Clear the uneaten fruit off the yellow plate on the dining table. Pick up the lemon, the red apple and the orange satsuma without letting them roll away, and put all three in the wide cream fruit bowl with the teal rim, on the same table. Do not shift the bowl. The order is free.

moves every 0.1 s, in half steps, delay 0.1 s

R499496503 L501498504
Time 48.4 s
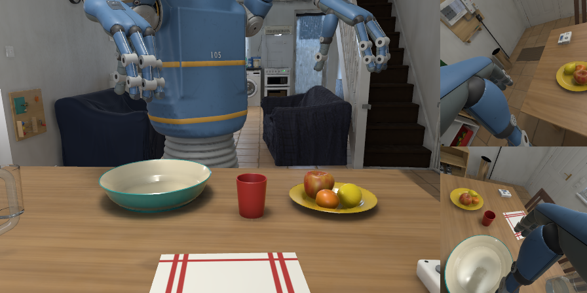C514 R450515460500600500564500423154t526483696i537667699m507668700r478668694e459366541 L595505523500600500436500577153t526517696i537333698m507332700r478331694e586372638

R499496503
Ri501500500m501500500r500484502
Ri503500500m502500500r500434490 L499496503
Ri504500500m503500500r502408454
Rm503500500r504425417
Rr504468430
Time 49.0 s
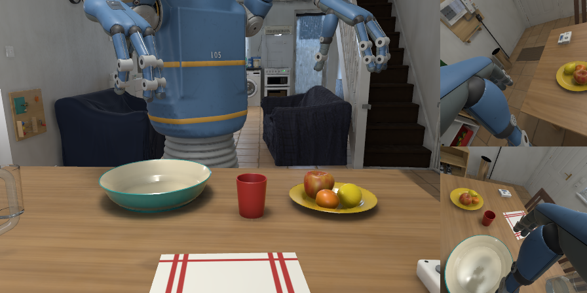C514 R450515460500600500564500423154t526483696i541667699m510668700r479580661e459366541 L595505523500600500436500577153t526517696i537333698m507332700r478331694e586372638

hold
Rr500501490
Rt500501500i501499501m500499500
R516500502500498500500t500509502i500487501m500491500r500500499
R539508500500494500500t500515502i500485501m500488500
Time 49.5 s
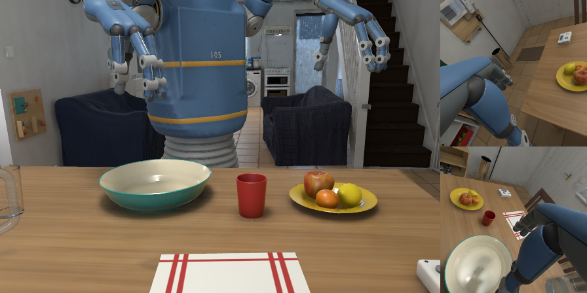C514 R450515460500600500564500423154t526483696i542666699m511667700r482565606e459366541 L595505523500600500436500577153t526517696i537333698m507332700r478331694e586372638

R574518499500486500500t500513501i500489499m500488500
R601528497498480501500i500490499m500488500
R620534496498476501500i500488500m500488500
R628536493497474499500t500500498i500486500m500488500
R629536495499472498500t500504498i500487500m500488500
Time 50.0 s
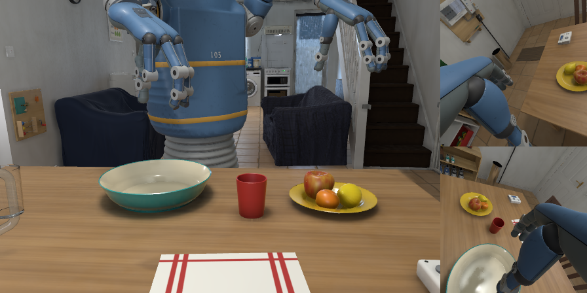C514 R468521459499600501573501431118t527499699i541641699m511645700r482565606e466370540 L595505523500600500436500577153t526517696i537333698m507332700r478331694e586372638

R628536493498470497500t500510500i500494500m500488500
R629536495498468497500t500511500i500495500m500495500
R629538495498468497500t500512500m500495500
R631538494498466497500t500511500m500496500
R631538494498466497500t500499500m500499500
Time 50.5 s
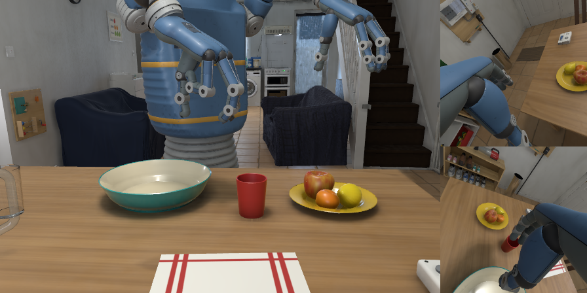C514 R495530457499600501586502449092t527513698i541630699m511632700r482565606e476379537 L595505523500600500436500577153t526517696i537333698m507332700r478331694e585372638

R630538492498466497500t500507500i500495500m500494499r500500498
R628538493498468497500t500504500i501500500m500499500r500500501
R628538493498468497500r500500501
R628540493497468495500i500502500r500500501
R628540493497470495500t500501500
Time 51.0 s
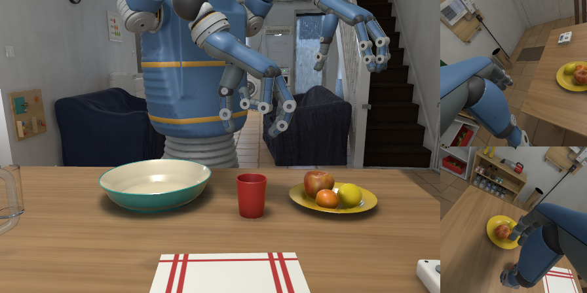C514 R522539455498600501596502472084t527519698i542629699m511629700r482564607e486392533 L595505523500600500436500577153t526517696i537333698m507332700r478331694e585371638

R628542493497472495500
R628542493498472497500
R625544493497474495500
R612544495495478496500
R592540496497484495500
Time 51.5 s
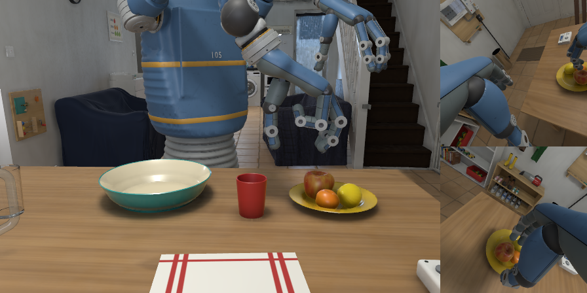C514 R549549453498600502600502494084t527520698i542629699m511629700r482564607e496409529 L595505523500600500436500577153t526517696i537333698m507332700r478331694e585371638

R559528499497490495500
R531514499
R508502502
hold
hold
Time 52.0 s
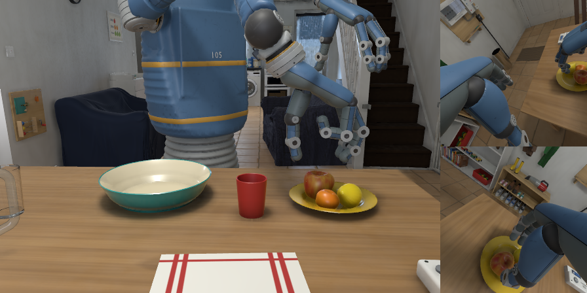C514 R560554453500600501600500500084t527520698i542629699m511630700r482564607e499420527 L595505523500600500436500577153t526517696i537333698m507332700r478331694e585371639

hold
hold
hold
R498494504
hold
hold
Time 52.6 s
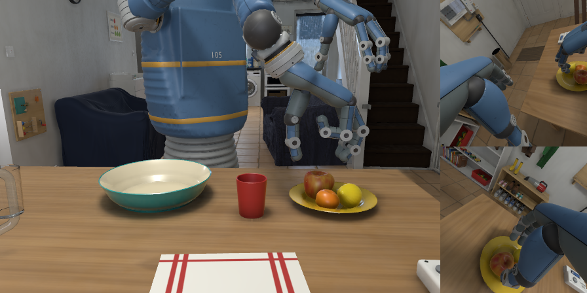C514 R560554453500600500600500500084t527520698i542629699m511630700r482564607e499419526 L595505523500600500436500577153t526517696i537333698m507332700r478331694e585371639

hold
R498498501
R498516501498498501500
R497536502
R497556502
R497564502
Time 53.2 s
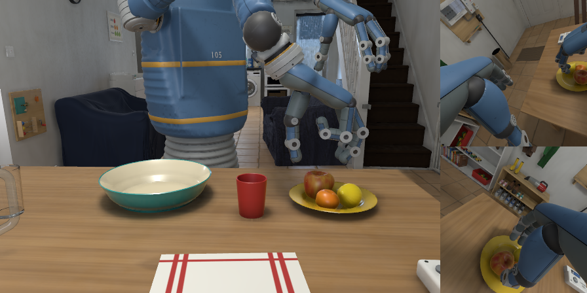C514 R559556453500600500600500500084t527520698i542629699m511630700r482564607e499421526 L595505523500600500436500577153t526517696i537333698m507332700r478331694e585371639

R498560501
R498554504
R499542503
R501532504
R498518504
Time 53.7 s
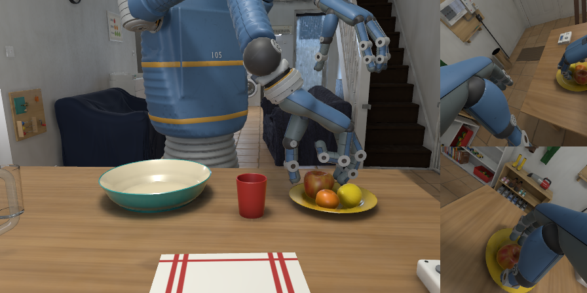C514 R559569452500600500600500501084t527520698i542629699m511630700r482564607e500430523 L595505523500600500436500577153t526517696i537333698m507332700r478331694e585371639

hold
R499498503
Rt500504500i500496500m500496500
Rt500512500i500488500m500488500
Rt500512500i500488500m500488500
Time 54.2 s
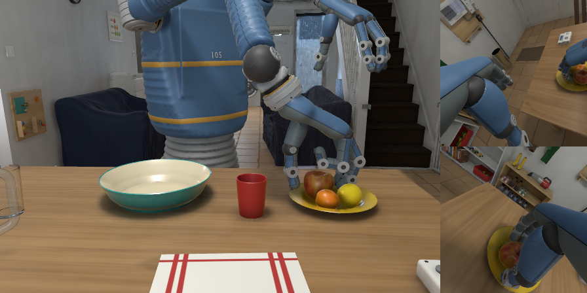C514 R559572452500600500600500500083t527520698i542629699m511629700r482564607e499432522 L595505523500600500436500577153t526517696i537333698m507332700r478331694e585371639

Rt500511500i500488500m500488500
Rt500497499i500489500m500502499
Rt500501499i500502500m500498499r500500499
Rt500506499i500504500m500497499r500501496
Rt500511499i500502499m500495499r500500495
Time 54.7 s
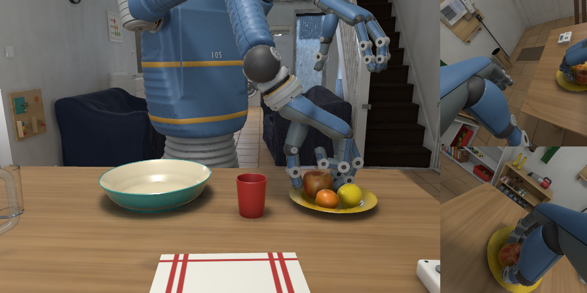C514 R559572453500600500600500501064t527527698i542613700m511620699r482565607e500432522 L595505523500600500436500577153t526517696i537333698m507332700r478331694e585371639

R499492503t500509499i500498499m500495499r500500495
R499480503t500509499i500496500m500493499r500500495
R498464504r500500495
R484442506500502500500m500492498r500501496
R467428508500504500500r500501496
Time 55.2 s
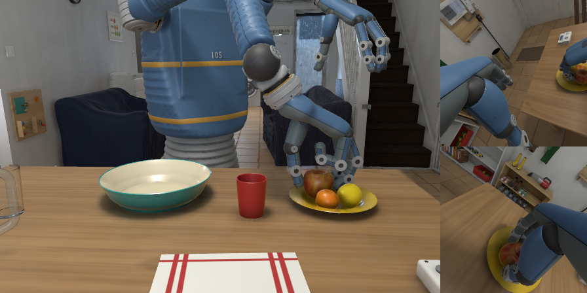C514 R559571452500600500600500500061t527530698i542614700m511620700r482565598e500431522 L595505523500600500436500577153t526517696i537333698m507332700r478331694e585371639

R441426513501508502500r500501496
R425436514501512502500r500501496
R438460512
R464480507r500502498
hold
